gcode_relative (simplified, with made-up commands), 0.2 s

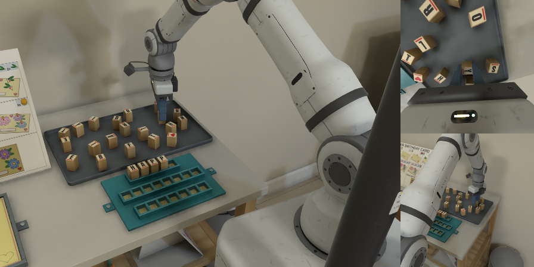R 671 111 36, -1 0 -100, 98 -22 -1, 23. Base. Camera -284 480 670, 73 -38 -57, -43 -90 5

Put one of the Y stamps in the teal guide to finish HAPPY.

G91 G1 X0.2 Y0.0 Z11.7 A0.0 B0.0 C0.0 S13.8
